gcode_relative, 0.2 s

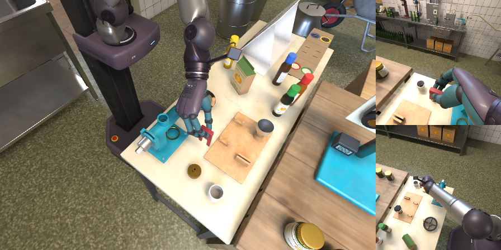R 587 -199 203, 51 -2 -86, -4 -100 0, 9, tips 15 35 125, 24 59 125, 6 59 126, -10 43 56, -22 42 51. Base. Camera 677 -454 649, -26 46 -85, 83 55 4

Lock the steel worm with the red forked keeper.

G91 G1 X-36.6 Y-21.5 Z16.0 A-0.1 B0.2 C0.3 S0.0
